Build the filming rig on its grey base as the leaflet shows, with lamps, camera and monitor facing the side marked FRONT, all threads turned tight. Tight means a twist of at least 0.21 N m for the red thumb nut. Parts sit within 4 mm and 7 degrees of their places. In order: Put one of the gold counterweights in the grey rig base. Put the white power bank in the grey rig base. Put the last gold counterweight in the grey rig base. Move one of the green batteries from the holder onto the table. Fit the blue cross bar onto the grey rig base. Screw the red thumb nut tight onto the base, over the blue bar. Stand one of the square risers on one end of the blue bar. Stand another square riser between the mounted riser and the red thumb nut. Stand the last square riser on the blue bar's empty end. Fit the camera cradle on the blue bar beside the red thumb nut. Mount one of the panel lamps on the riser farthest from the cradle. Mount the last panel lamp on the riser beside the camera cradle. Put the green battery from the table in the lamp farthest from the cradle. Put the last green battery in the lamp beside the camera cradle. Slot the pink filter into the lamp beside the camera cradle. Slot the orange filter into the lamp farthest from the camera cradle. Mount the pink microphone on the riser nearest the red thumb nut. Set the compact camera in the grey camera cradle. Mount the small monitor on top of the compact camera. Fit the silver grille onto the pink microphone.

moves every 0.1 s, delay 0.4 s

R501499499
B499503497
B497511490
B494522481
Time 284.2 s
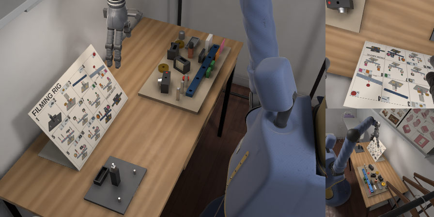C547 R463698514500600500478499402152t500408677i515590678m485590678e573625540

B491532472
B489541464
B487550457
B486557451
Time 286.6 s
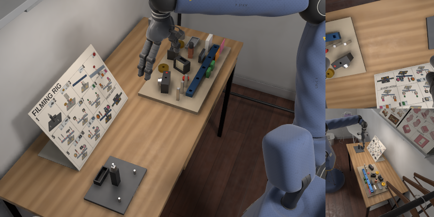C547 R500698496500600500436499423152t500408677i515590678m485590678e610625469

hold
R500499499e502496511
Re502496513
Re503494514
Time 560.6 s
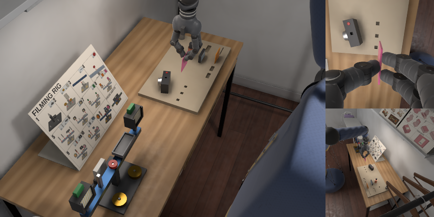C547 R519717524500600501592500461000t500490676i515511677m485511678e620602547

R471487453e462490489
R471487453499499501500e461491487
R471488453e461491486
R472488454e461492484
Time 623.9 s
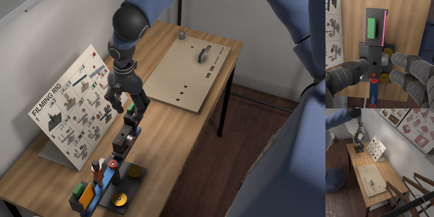C547 R474711453499600500593501462029t500474675i515526678m485526677e554584517

R524513543t500501500i500499500m500499500e535513524
R524513543t500505499i500497499m500496499e534513522
R524513544t500493503i500505502m500504502e535514521
R524513544e534514519
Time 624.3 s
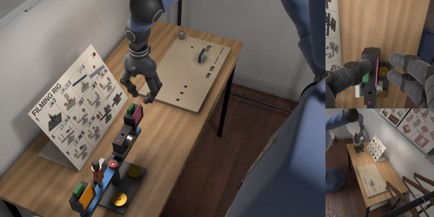C547 R485715473500600499592500462020t500479675i515521677m485522677e570588528

R524514544e534514517
R524513543t500498500e535514516
R524513543501501500500e534515515
R523513544e533517514
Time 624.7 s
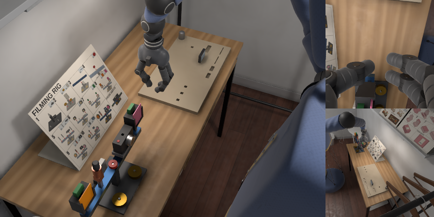C547 R497723496499600499592500462024t500476677i515522678m485522678e587593538

R523513544e535531518
R524513544e536532517
R524514544
R524513543
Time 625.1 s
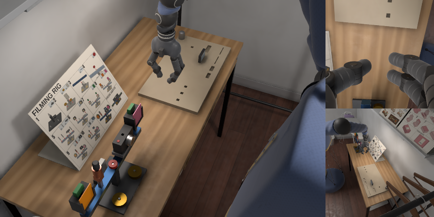C547 R507729516499600499592500461025t500475676i515523678m485523678e602599544

R523513543
R523513544501501500500e526514505
R524514544e523510503
R523513544e526522506
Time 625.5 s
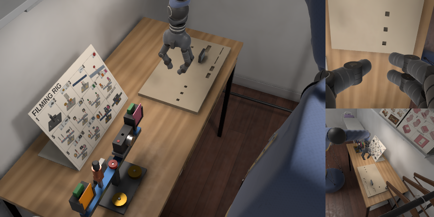C547 R518736537499600499592500461025t500475676i515523678m485523678e618610550

R523513544e526530507
R525514545
R524513545
R523512544
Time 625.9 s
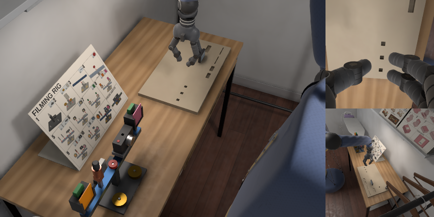C547 R529742557499600499592500460025t500475676i515523678m485523678e630617552

R523513543
R523513543e511520503
R522514542501501500500e509520503
R520515537
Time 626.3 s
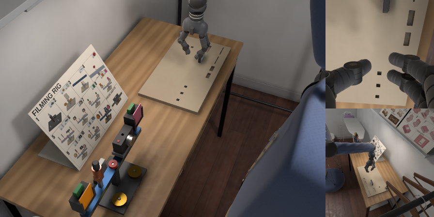C547 R539749577499600499592500460025t500475676i515523678m485523678e639625553

R514513526
R508510514
R502504504
R500500499
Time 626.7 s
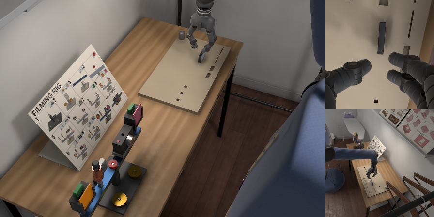C547 R549756595500600498591500459025t500475676i515523678m485523678e643632554

R500498498
hold
hold
hold
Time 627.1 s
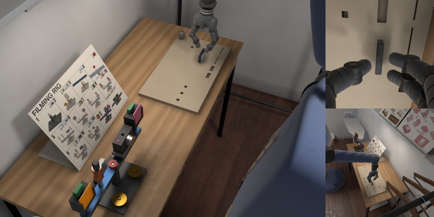C547 R550759598499600499591500459025t500475676i515523678m485523678e643634555

R500497498
hold
hold
R500498498
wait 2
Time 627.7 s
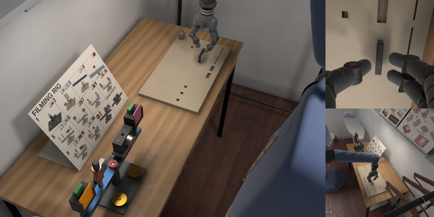C547 R550758598499600500591500459025t500475676i515523678m485523678e643634554

R500502499
R500508499500501500500
R500516499e495515503
R500521499e498520503
R500517499e496519503
R500510499e496512502
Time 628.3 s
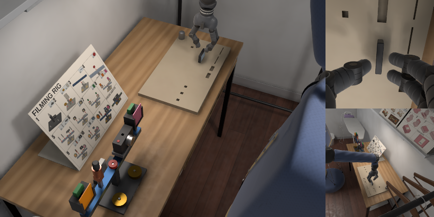C547 R550760598500600499591500459025t500475676i515523678m485523678e643634555

R500503498500500501500e496504501
R500500498e499501500
Re497503501
Rt500504500i500495500m500496500
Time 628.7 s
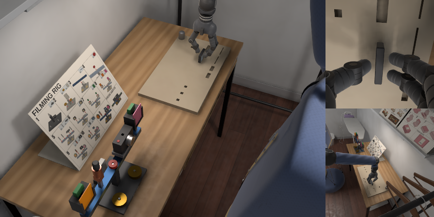C547 R550768598500600499591500459025t500475676i515523678m485523678e642641556

Rm500495500
Rt500504500i500494500m500495500
Rt500504500i500494500m500495500
Rt500504500i500494500m500495500
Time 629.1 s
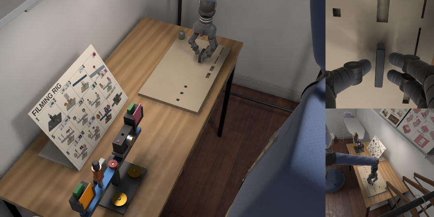C547 R550768598499600499591500459025t500475676i515523678m485523678e642641556

Rt500504500i500494500m500495500
Rt500504500i500494500m500495500
Rt500503499i500497499m500497499
Rt500511495i500492496m500493496
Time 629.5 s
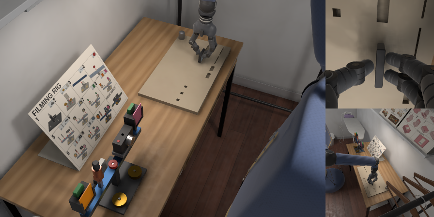C547 R550769598499600499591500459014t500481676i515516678m485517678e642641556

Rt500517492i500487493m500488494
Rt500519491i500485493m500486494
hold
hold
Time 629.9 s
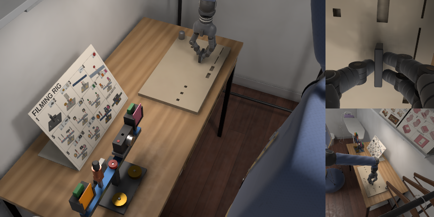C547 R550769598499600499591500459009t500482677i515513679m485514678e642641556

R500492498
R500487498
R499482496
R496478490
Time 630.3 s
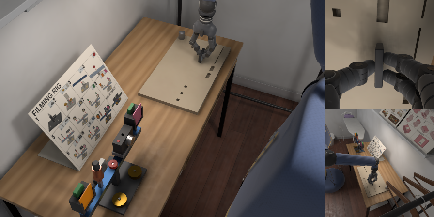C547 R550769598499600499591500459007t500484676i515513678m485514677e642641556

R489475477
R481475464
R478477457e488491500
R477478455e485490500
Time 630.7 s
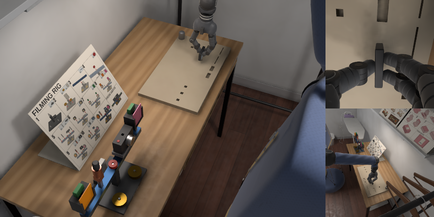C547 R549763597499600499591501459007t500484676i515513678m485514677e644638555

R477479455e485490500
R477479456e484490500
R477479455
R477479455
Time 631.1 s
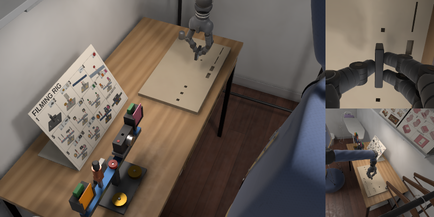C547 R541753581499600500591501459007t500484676i515513678m485514677e642634555

R477479455499499499500
R476480454e475485499
R476479455e472473495
R477479455e472473494
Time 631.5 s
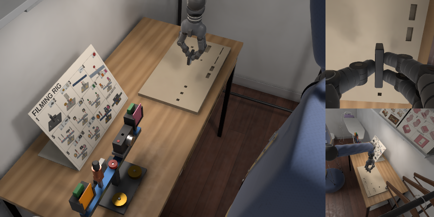C547 R531745562499600500591501459007t500484676i515513678m485514677e635629555

R477479455e473482495
R477479455e472486495
R477479456500499500500
R477479455e469479491
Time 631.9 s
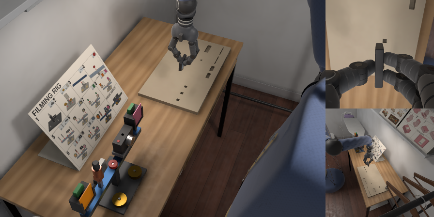C547 R520736543500600500591500459007t500484676i515513678m485514677e622619553

R477480454e469471487
R476479455e468475486
R477479455e469483488
R477479456e469486488
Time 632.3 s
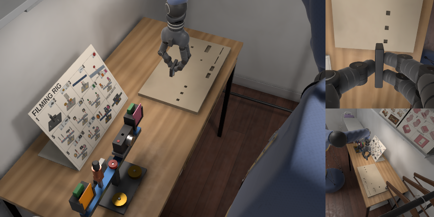C547 R509727521500600500592500460007t500484676i515513678m485514677e609610549

R478480456e469487487
R477480455e468488485
R477479454500499500500e467488484
R477479455e467485481
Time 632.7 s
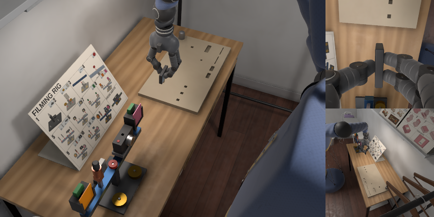C547 R499719504500600500592500460007t500484676i515513678m485514677e593600543

R477479455e469472473
R476480455e470471470
R477479455e471481474
R478480456499499500500e471489477
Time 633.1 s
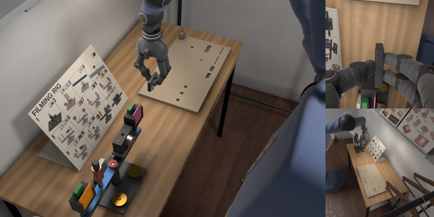C547 R489710484500600501592500461007t500484676i515513678m485514677e578592534

R476483455e469491476
R476489455
R478504457
R481521462
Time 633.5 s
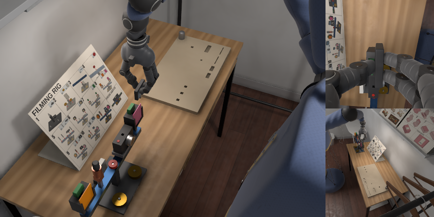C547 R479702465500600501592500461007t500484676i515513678m485514678e564582521

R488535475e469521492
R494540488e478524499
R499532496
R501520498
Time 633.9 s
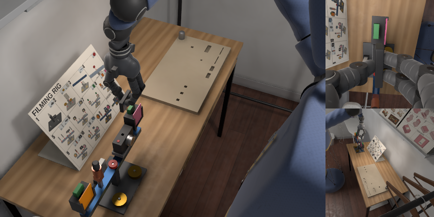C547 R468703444500600500592500462007t500484676i515513678m485514678e548583511

R502508499
hold
R500499498
hold
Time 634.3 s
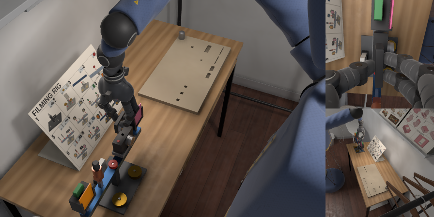C547 R466716442500600500592500462007t500484676i515513678m485514678e541591511

hold
hold
hold
R501499499
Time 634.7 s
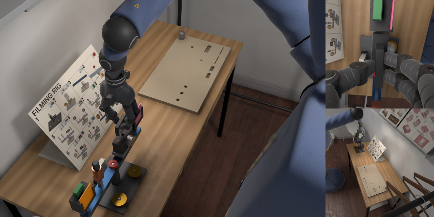C547 R466718441500600500592500462007t500484676i515513678m485514678e540591511

hold
hold
R500499499
hold
R500500499500501500500
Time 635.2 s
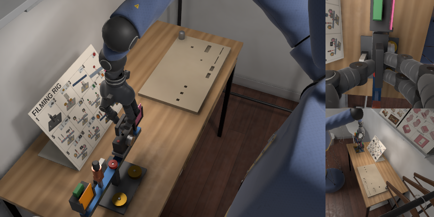C547 R466718442500600500592500462007t500484676i515513678m485514678e541591511

R501500499499503500500
R501501499498503500500
R500503499
R500504498
R500504498
R500504498
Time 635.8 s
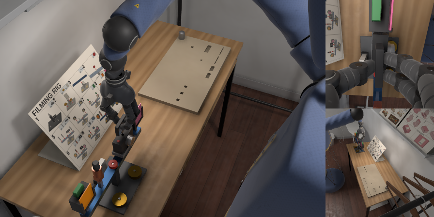C547 R467718442500600498591499459007t500484676i515513678m485514678e541593513

R500503498
R500503498
R500504498
R500504498500501501500
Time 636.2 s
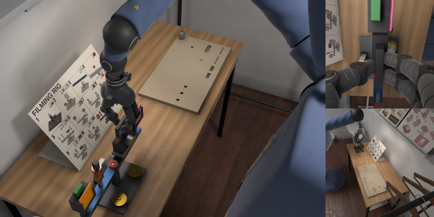C547 R466721442500600498591499459007t500484676i515513678m485514678e541594513

R500504498
R501504498501500500500
R501504498
R500502498
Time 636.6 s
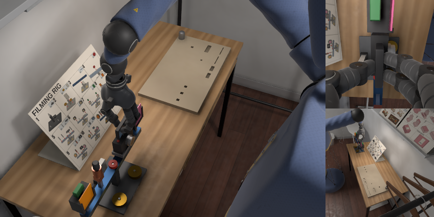C547 R466723442499600498591500458007t500484676i515513678m485514678e540596514

R500499499
hold
hold
hold
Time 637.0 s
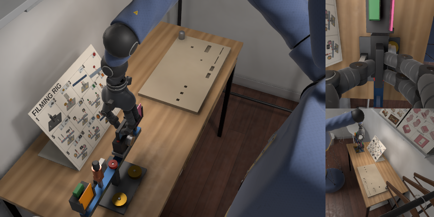C547 R466724442499600498591500458007t500484676i515513678m485514677e539596513

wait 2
Rt500510496i500490496m500491497
Rt500502499i500498499m500498499
Rt500499500i500501500m500501500
Rt500498500i500503500m500503500
Rt500497500i500504500m500504500
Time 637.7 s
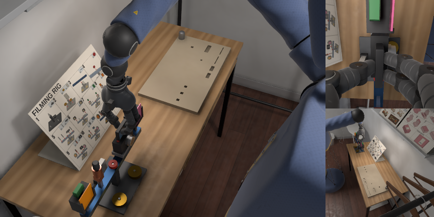C547 R466724442500600498591500458007t500484676i515513678m485514678e539596513

Rt500496500i500504500m500504500
Ri500504500m500504500
Rt500499500i500504500
Rt500499500
Ri500502500m500501500
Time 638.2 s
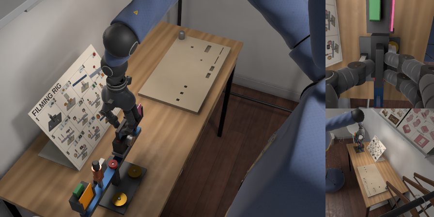C547 R466724442500600498591500458014t500480676i515516678m485518678e539597513

Rt500499501
hold
hold
hold
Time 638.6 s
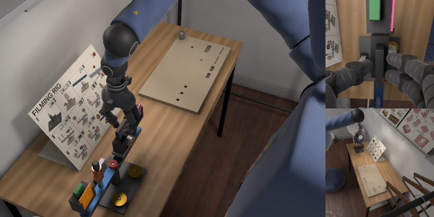C547 R466724442499600498591500458022t500477677i515521678m485521678e539597513

hold
R500499497
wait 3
R501491499
R501483500t500496500i500504500m500504500
R503474508t500490500i500511500m500511500
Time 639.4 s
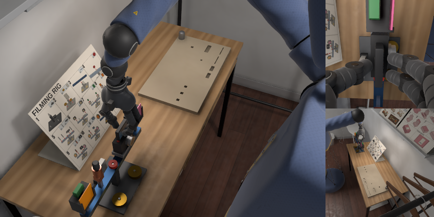C547 R466724441499600498591500458022t500477677i515521678m485521678e539597513

R506470519
R511478533e531490517
R514492544e534498523
R515503549e533504525
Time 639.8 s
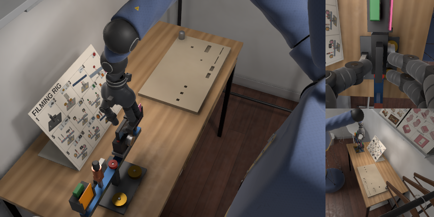C547 R467716444499600498591500458034t500471677i515527678m485527678e543593514

R514508549e530508524
R514509548e529509522
R515508547e530509521
R515508547e530509520
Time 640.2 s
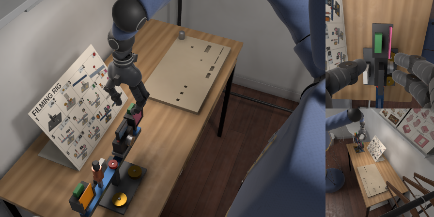C547 R472713462499600498591500458042t500467677i515532678m485532678e557591523

R515509548e529510518
R514509549e528510516
R514509549e526511515
R515509548e525510514
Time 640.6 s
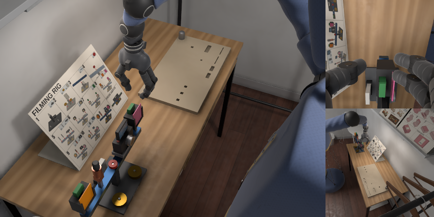C547 R480718486499600498591500458042t500467677i515532678m485532678e571594532

R515509548
R515509547
R515509548
R514508548e519508508
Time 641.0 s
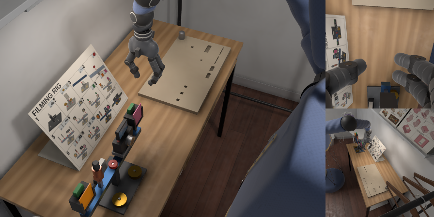C547 R485722506500600498591499458042t500467677i515532678m485532678e584598539

R514508548
R514508548
R515509548502500500500
R515509549e516522511
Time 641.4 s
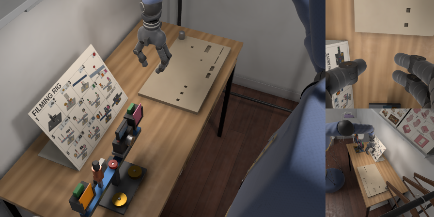C547 R492727528500600498591499458042t500467677i515532678m485532678e594602544

R515508548e515524511
R515509548e511516507
R514508548
R514508548
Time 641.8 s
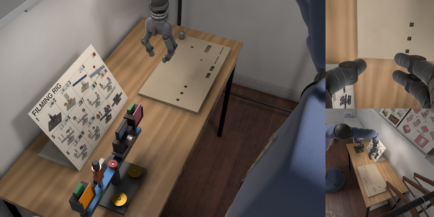C547 R499732553500600499591500458042t500467677i515532678m485532678e602608548

R514508548
R515509548
R515508549e500521506
R514508548e498522506
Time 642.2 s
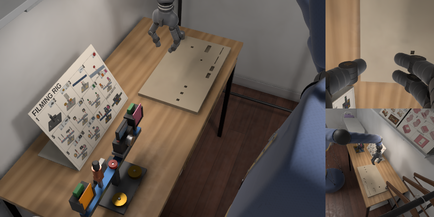C547 R505736573500600498591500458042t500467677i515532678m485532678e607614550

R515509548
R514508548502499500500
R514508548
R514508548
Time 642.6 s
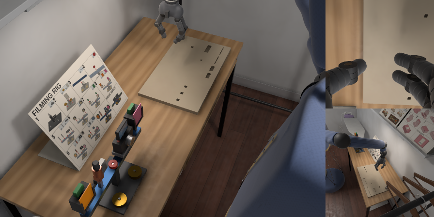C547 R513741598500600498591500458042t500467677i515532678m485532678e608621552

R514509548e480525502
R514511548e473531502
R514515546e467529499
R511520541e463533497
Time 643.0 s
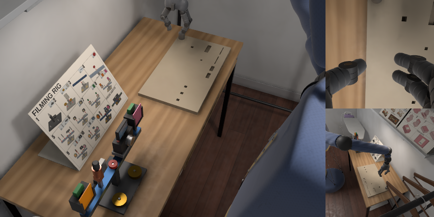C547 R519745620500600499591500459042t500467677i515532678m485532678e603626553

R509523533e463542496
R505522519e472538497
R502517506e483527498
R501507499
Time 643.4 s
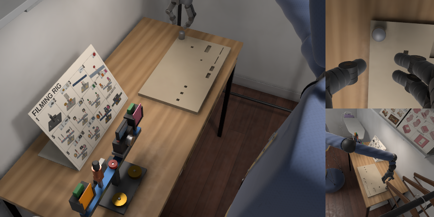C547 R525752638500600499591500459042t500467677i515532678m485532678e592638553

hold
hold
hold
hold
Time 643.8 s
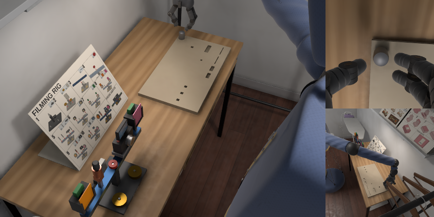C547 R526760644500600500591500459042t500467677i515532678m485532678e586647553

R500499497
hold
hold
hold
